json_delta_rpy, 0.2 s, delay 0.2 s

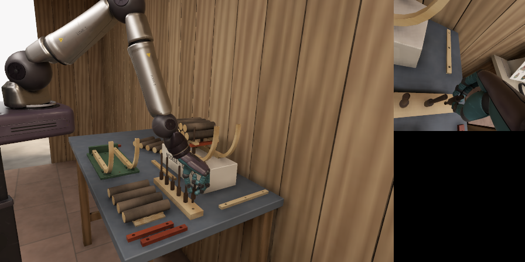R 361 -402 89, -6 6 -100, 69 -72 -9, 7, tips 16 36 124, 24 60 125, 7 56 125, -10 40 59, -21 39 54. Base. Camera -191 -846 465, 76 61 -24, 63 -77 4

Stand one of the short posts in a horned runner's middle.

{"arm": {"position": {"x": 7.5, "y": 14.9, "z": 40.0}, "rotation": {"roll": -0.4, "pitch": -0.4, "yaw": 5.7}, "grip": 0.00}}
